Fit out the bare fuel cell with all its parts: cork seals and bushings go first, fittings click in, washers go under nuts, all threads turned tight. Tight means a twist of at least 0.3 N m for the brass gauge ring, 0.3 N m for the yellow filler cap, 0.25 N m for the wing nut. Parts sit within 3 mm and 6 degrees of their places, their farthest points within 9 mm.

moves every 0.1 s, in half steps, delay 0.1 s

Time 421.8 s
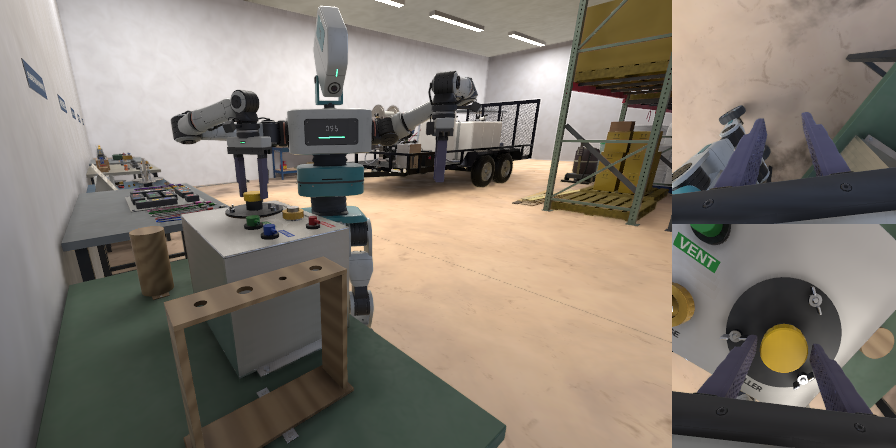C517 R438546482500600501404499527069e376495521 L578536485500600500478500402047e615468550

R500500500500396498500
R498500500500396500500
R500500500500398500500
R500500500500398500500
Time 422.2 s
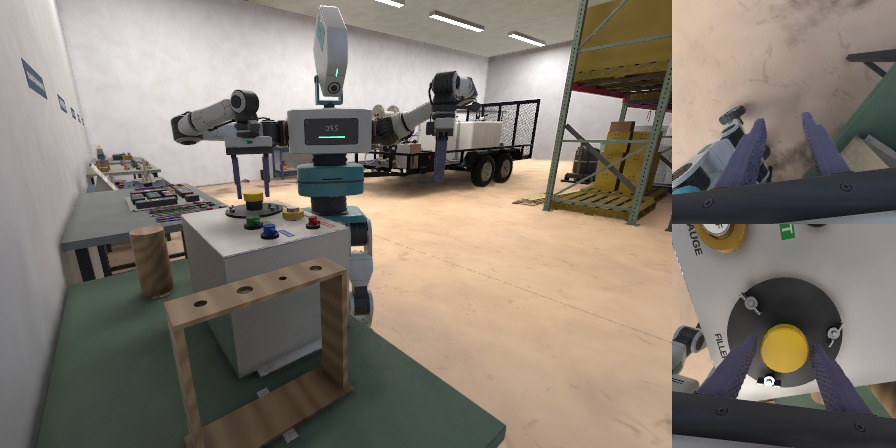C517 R437546482500600501412500452069e376497521 L578536485500600500478500402047e615468550

R500500500500398500500e500498500
R500500500500396498500
R500500500500396498500
R500500500500398500500
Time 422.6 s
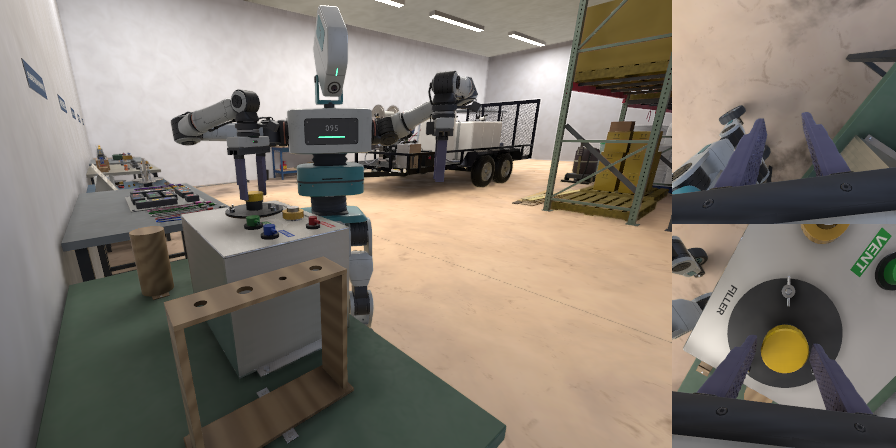C517 R438546482500600500471500404069e376497521 L578536485500600500478500402047e615467550

R500498498500398500500
R500500500500398500500
R500500500500398500500e498496502
R500500500500396500500
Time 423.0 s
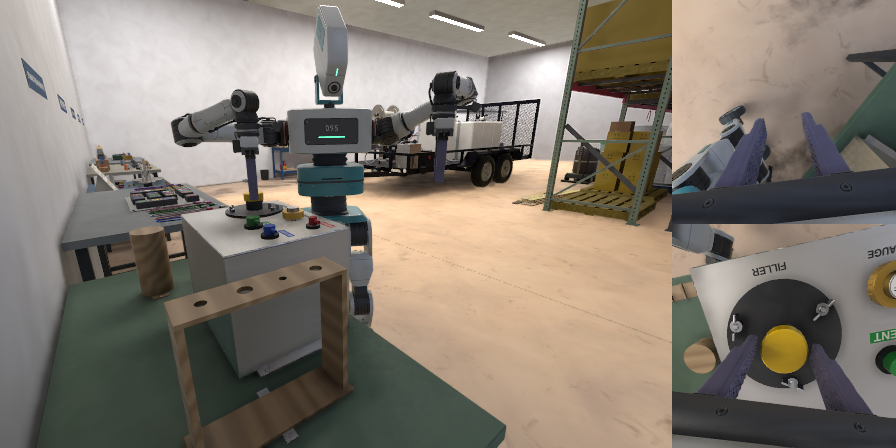C517 R438546482500600500546500411069e376497521 L578536485500600500478500402047e615468550

R500498500500396500500
R500500500500398500500
R500500500500398500500
R500500500500396500500
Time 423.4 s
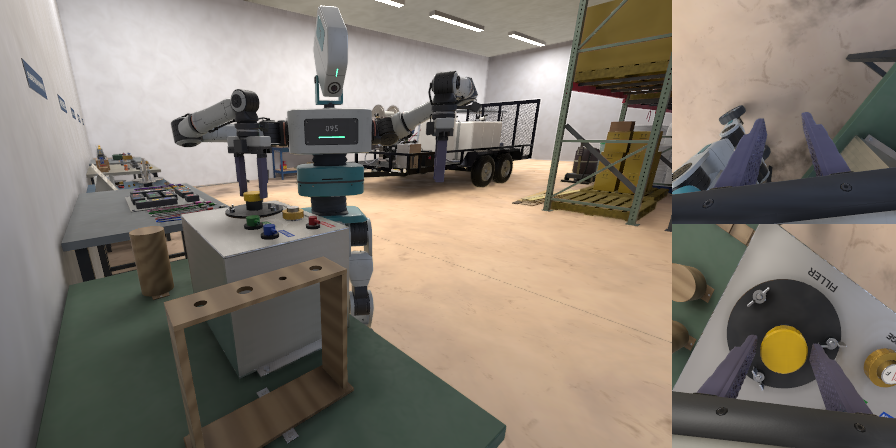C517 R438546482500600500595500469069e376498521 L578536485500600500478500402047e615468550

R500500500500396500500
R500500500500398500500e498498502
R500500500500402500500
R500500500500416500500
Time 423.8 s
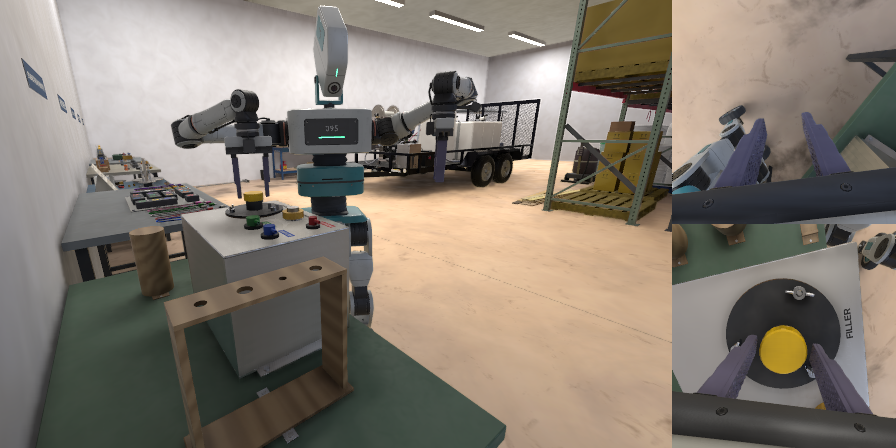C517 R438546482500600500590500544069e376499521 L578536485500600500478500402047e615468550

R500500500500438500500
R500500500500466500500
hold
hold
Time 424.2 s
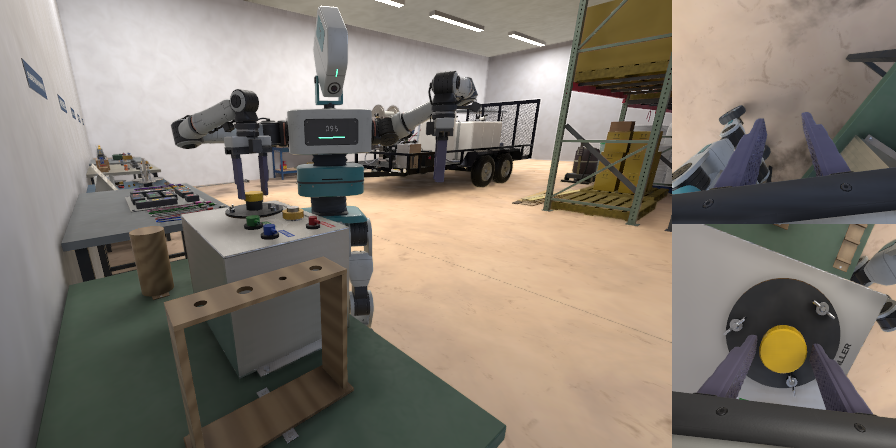C517 R438546482500600500567500575069e376499520 L578536485500600500478500402047e615468550

R500500500500500500460
R500500500500500500460
R500500500500500500460
hold
R502500502500500500460
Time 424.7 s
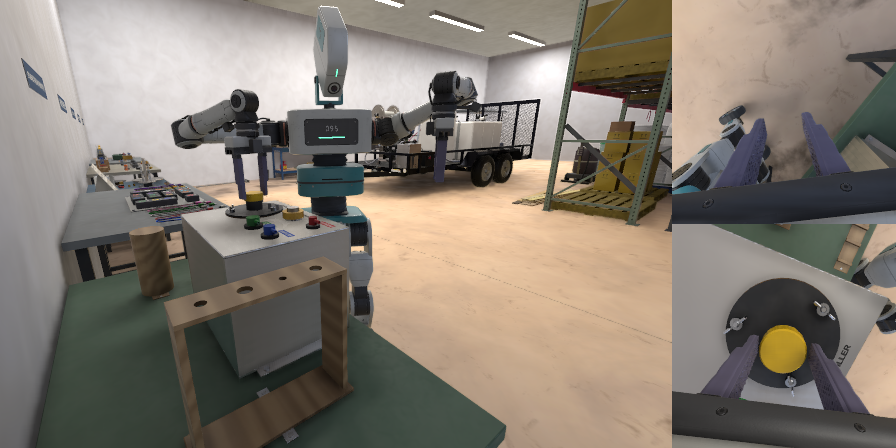C517 R437546482500600500567500575057e376499520 L578536485500600500478500402047e615468550

R502500502500500500490
R502500502500504500490
R502500502500524500490
R502500502500548500500
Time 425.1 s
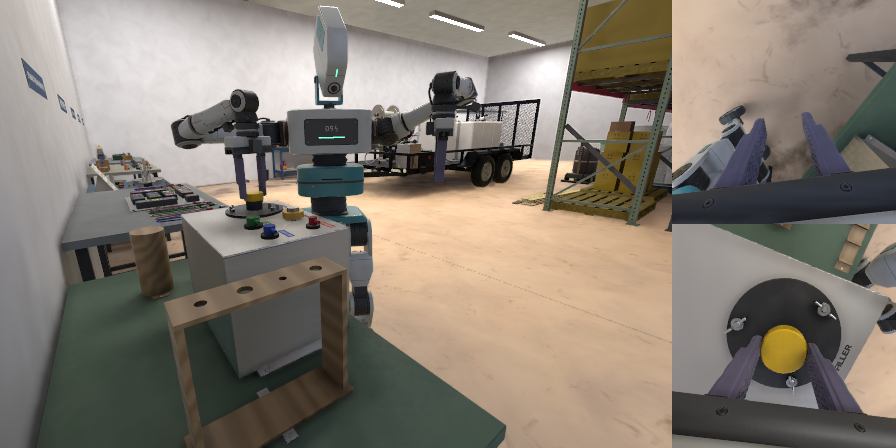C517 R437546482500600500569500572057e376499520 L578536485500600500478500402047e615468550

R502500502500574500500
R502500500500594500500
R502500500500602500500e498492502
R500500500500604500500
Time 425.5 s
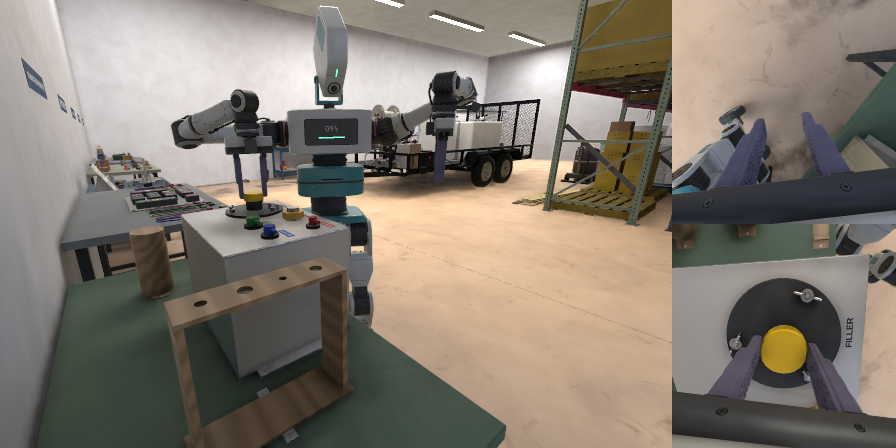C517 R437546482500600500598500522057e376499521 L578536485500600500478500402047e615468550

R500500500500604500500
R500500500500604500500
R500500500500604500500
R500500500500604500500
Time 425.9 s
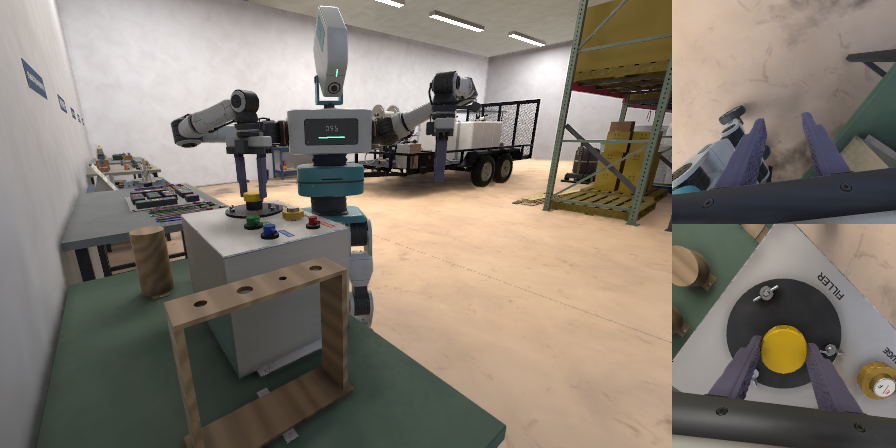C517 R438546482500600500585500447057e376498521 L578536485500600500478500402047e615468550

R500500500500602500500
R500500500500602500500e498492502
R500500502500604500500
R500500502500604500500
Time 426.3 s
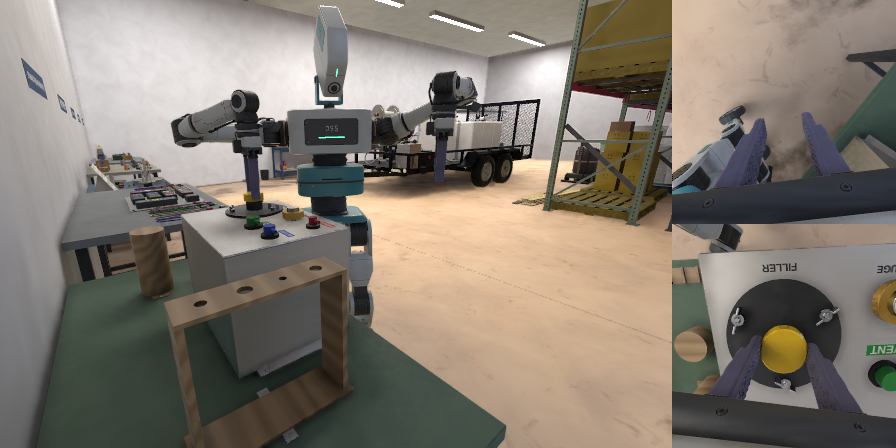C517 R438546482500600500524500403057e376497521 L578536485500600500478500402047e615467550

R500500502500602500500
R500500502500602500500
R500500502500604500500e498494502
R500500502500604500500
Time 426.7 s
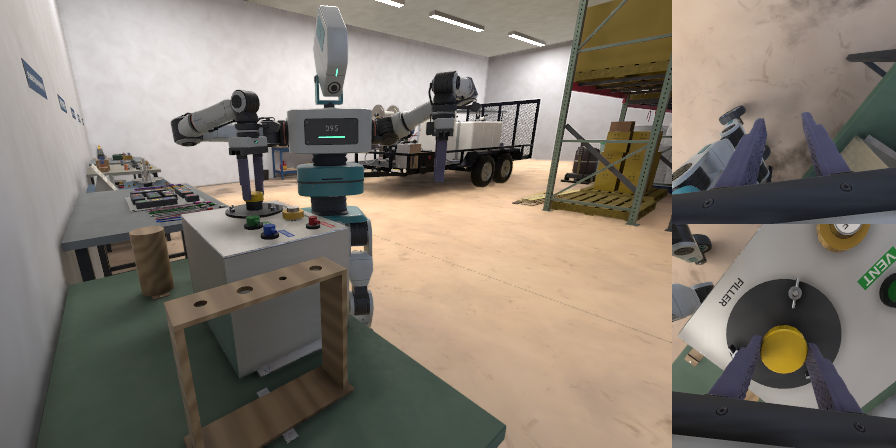C517 R438546482500600500449500414057e376497521 L578536485500600500478500402047e615468550

R500500502500604500500
R500500502500602500500
R500500502500602500500
R500500502500604500500e498494502
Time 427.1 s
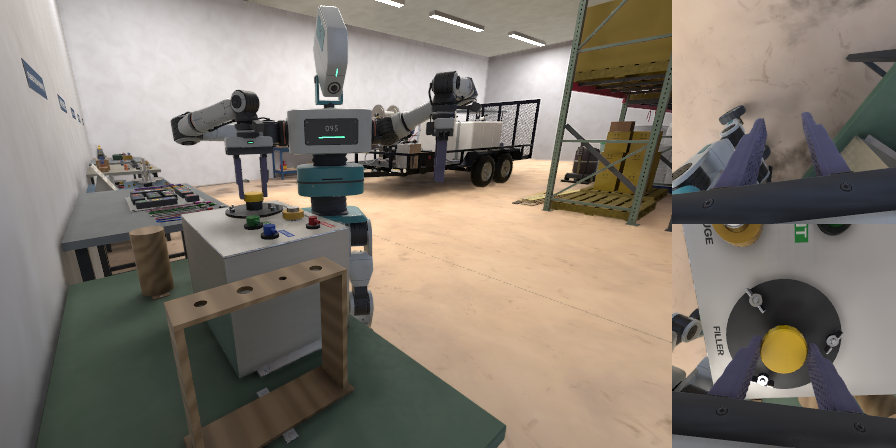C517 R438546482500600500403500474057e376496521 L578536485500600500478500402047e615468550

R500500504500604500500
R500500504500602500500
R500500504500602500500
R500500504500604500500e496492504
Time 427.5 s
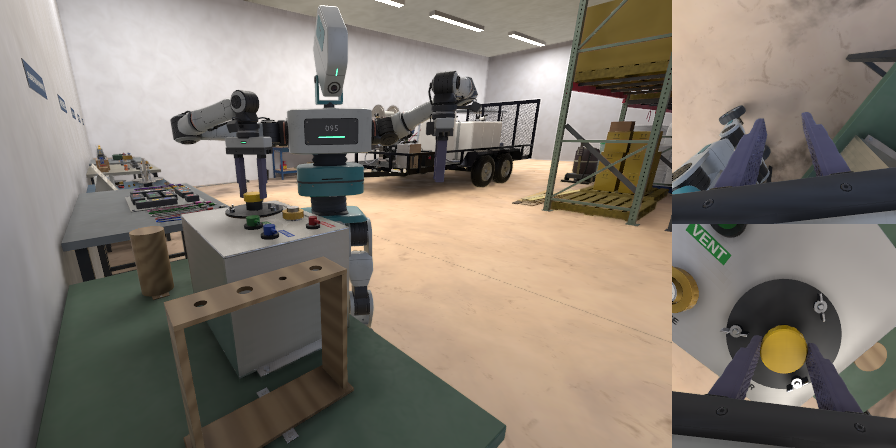C517 R437547482500600500413500549057e376496521 L578536485500600500478500402047e615468550

R502500502500604500500
R502500502500602500500
R502500502500602500500
R502500502500600500500
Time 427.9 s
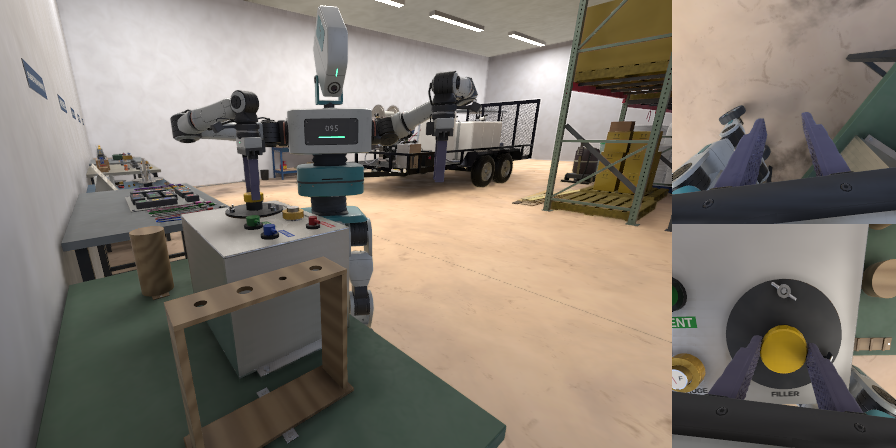C517 R437547482500600500473500596057e376494522 L578536485500600500478500402047e615468550

R502500502500584500500
R502500502500562500500
R502500502500534500500
hold
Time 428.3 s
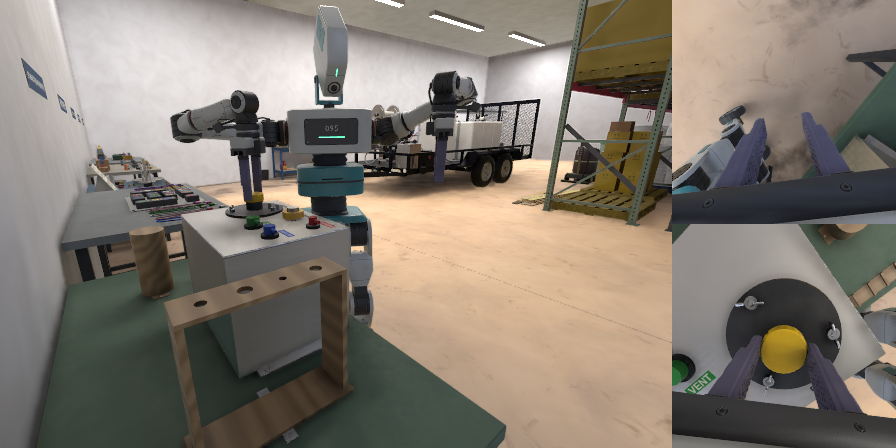C517 R437547482500600500528500596057e376494522 L578536485500600500478500402047e615468550

hold
R502500502500500500512
hold
hold
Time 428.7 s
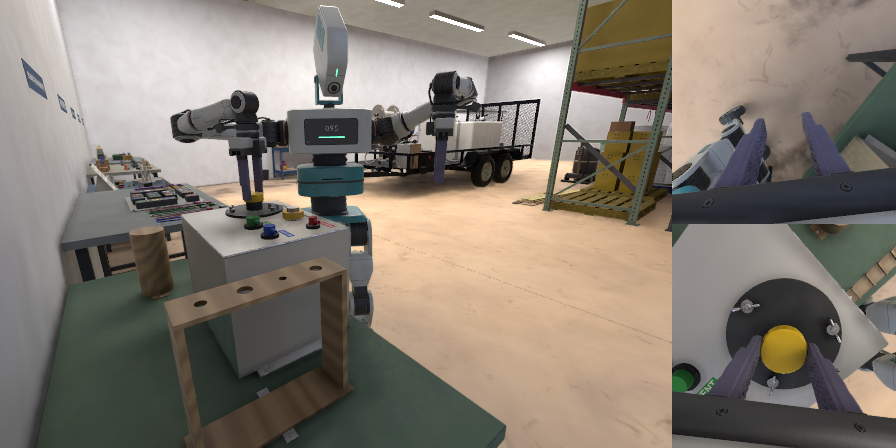C517 R437547482500600500530500595061e376494522 L578536485500600500478500402047e615468550

hold
R500500500500494500500
R500500500500476500500e498494502
R500500500500452500500
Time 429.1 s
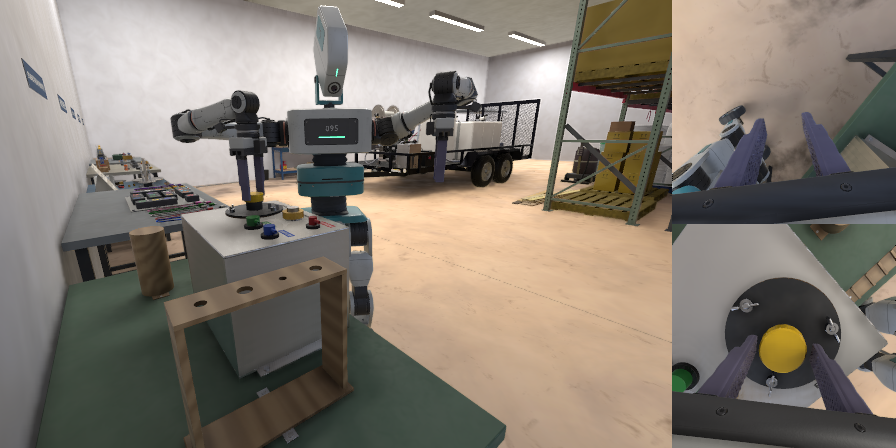C517 R438547482500600500526500596069e376494522 L578536485500600500478500402047e615468550

R500500500500426500500
R500500500500406500500
R500500500500398500500
R500500498500398500500
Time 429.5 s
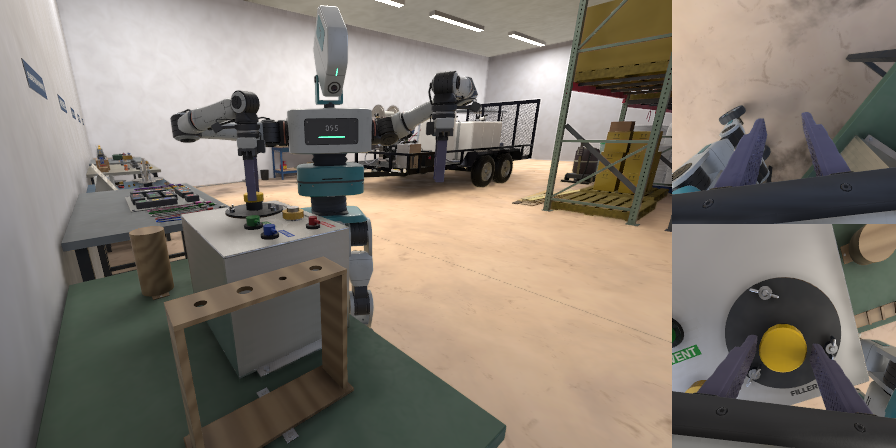C517 R438547482500600500468500595069e376495521 L578536485500600500478500402047e615468550

R500500498500398500500
R500500500500396500500e498496502
R500500500500396500500
R500500500500396500500
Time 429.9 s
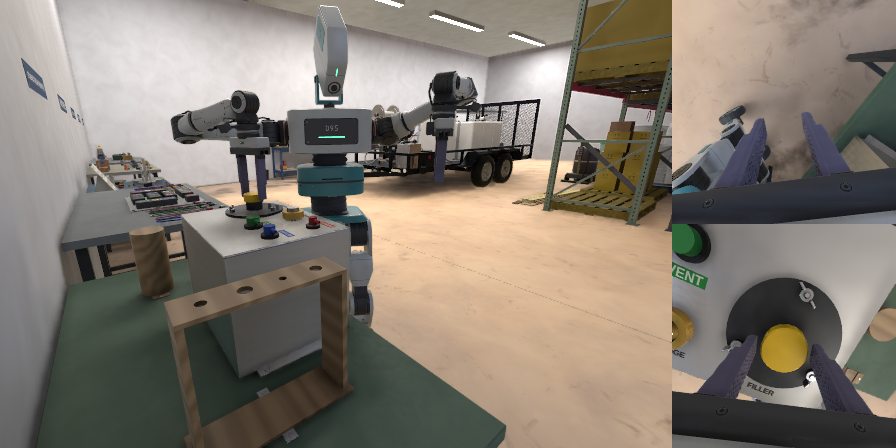C517 R438547482500600500411500545069e376495521 L578536485500600500478500402047e615468550

R500500500500396500500
R498500500500398500500
R500500500500398500500
R500500500500396500500
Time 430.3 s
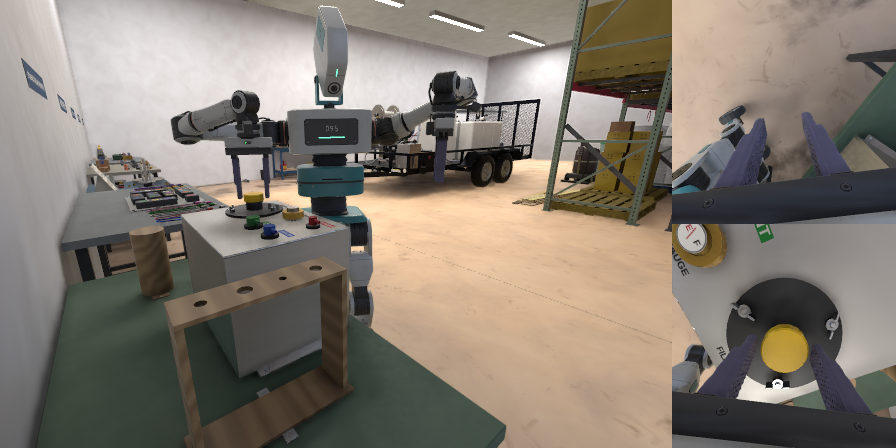C517 R438547482500600500405500470069e376496521 L578536485500600500478500402047e615468550

R500500500500396500500
R500500500500398500500e498496502
R500500500500398500500
R500500500500396500500
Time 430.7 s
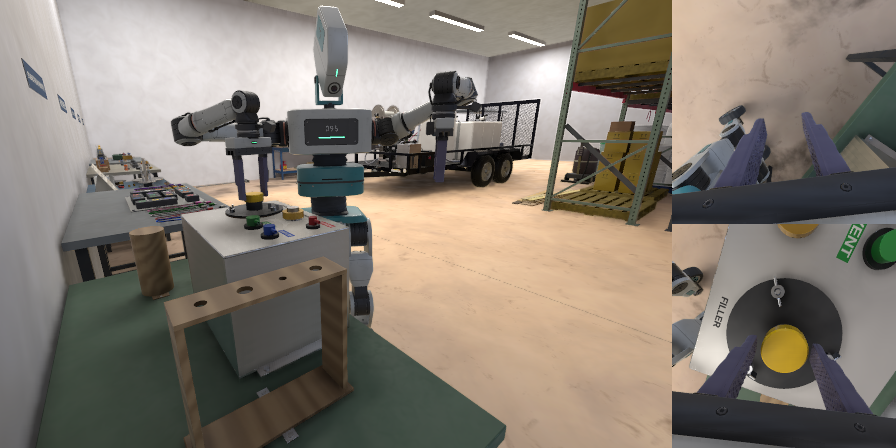C517 R438547482499600500453499412069e376496521 L578536485500600500478500402047e615468550

R500500500500396500500
R500500500500398500500
R500500500500398500500
R500500500500396500500
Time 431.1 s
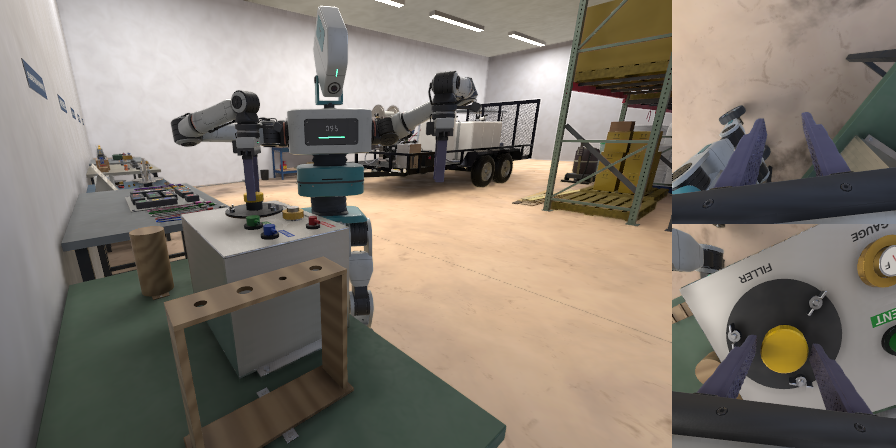C517 R438547482500600499528499404069e376498521 L578536485500600500478500402047e615468550

R500500500500396500500e498498502
R500500500500398500500
R500500500500398502500
R500500500500396502500
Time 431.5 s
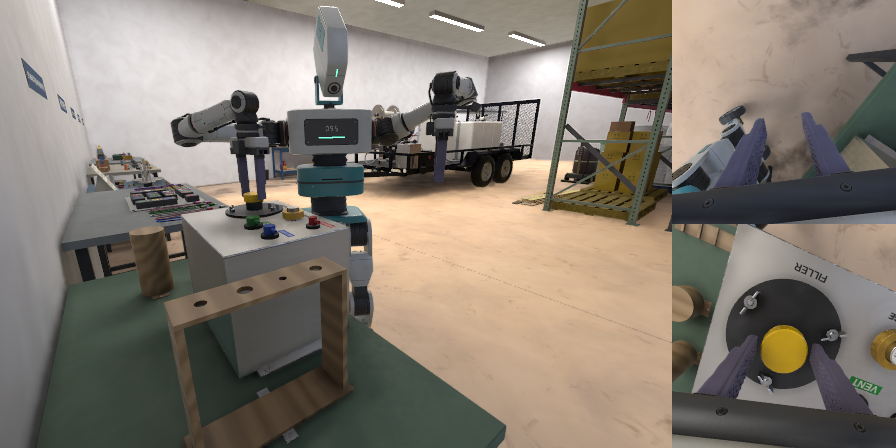C517 R438547482500600499587499451069e376498521 L578536485500600500478500402047e615468550

R500500500500396500500
R500500500500398500500
R498500500500398500500
R500500500500400500500e502494500
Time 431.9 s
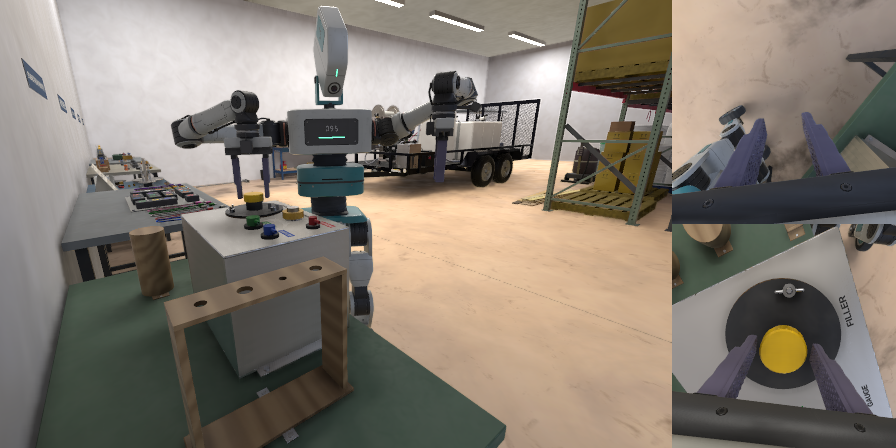C517 R438547482500600500596500526069e376500521 L578536485500600500478500402047e615468550

R500500500500416500500
R500500500500436500500
R500500500500466500500
hold
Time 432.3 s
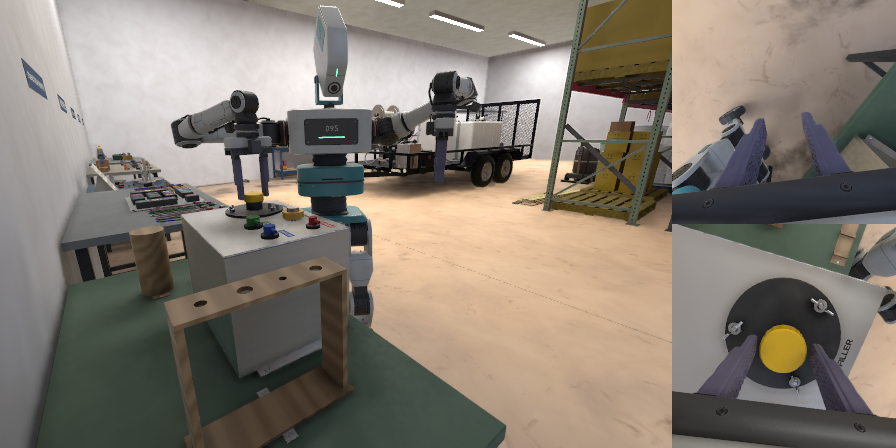C517 R438547482501600500567499574069e376499521 L578536485500600500478500402047e615468550

R500500500500498502500
R500500500500500502460
R500500500500500500460
R500500500500500500460
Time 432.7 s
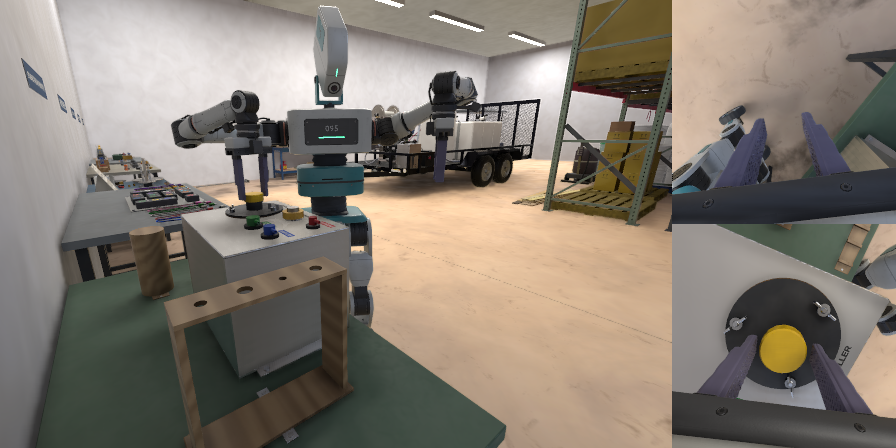C517 R438547482500600500566500575065e376499521 L578536485500600500478500402047e615468550

R502500502500500500460
R500500502500504498490
R500500502500524498490
R500500502500548500490
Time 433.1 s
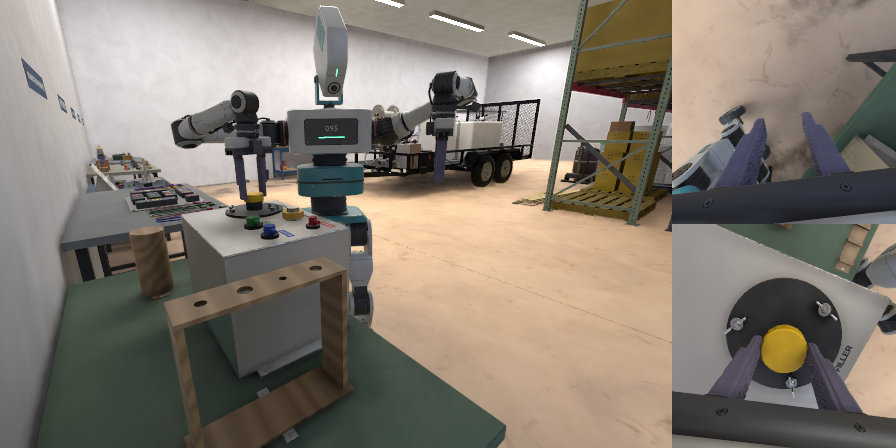C517 R437547482500600500568500573057e376499521 L578536485500600500478500402047e615468550

R500500502500574500500
R500500502500594500500
R500500502500602500500
R500500502500604500500
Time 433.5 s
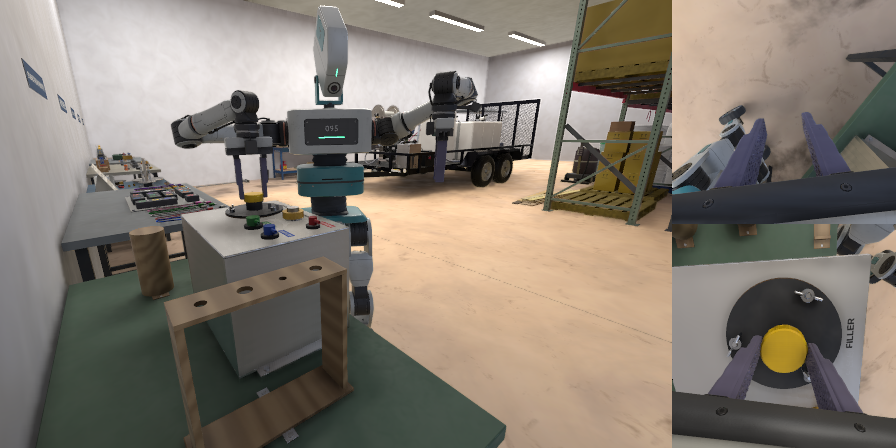C517 R437547482500600500597500523057e376499521 L578536485500600500478500402047e615468550

R500500502500604500500e498494502
R500500502500604500500
R500500502500604500500
R500500502500602500500
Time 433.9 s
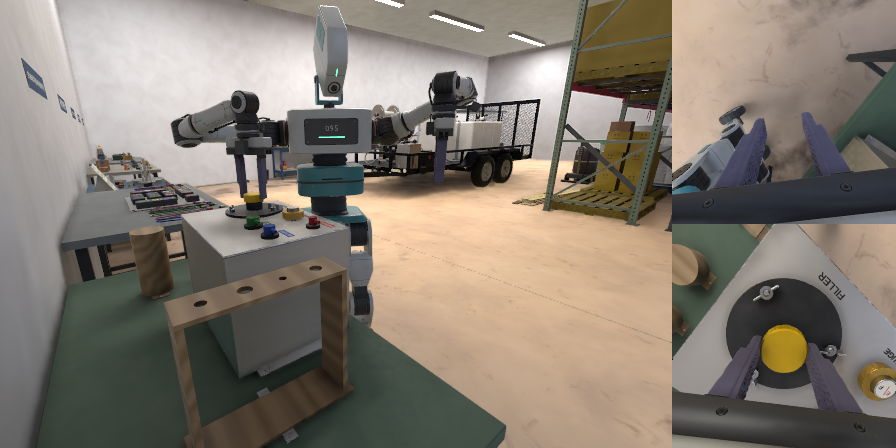C517 R438547482500600500585500448057e376498521 L578536485500600500478500402047e615468550

R500500502500602500500
R500500502500604500500e498494502
R500500502500604500500
R500500502500602500500
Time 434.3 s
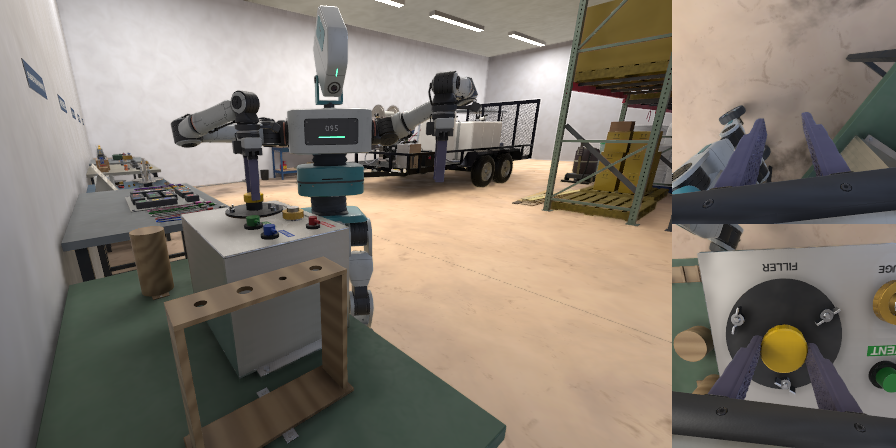C517 R438547482500600500524500403057e376497521 L578536485500600500478500402047e615468550

R500500502500602500500
R500500502500604500500
R500500502500604500500e498494502
R500500502500604500500
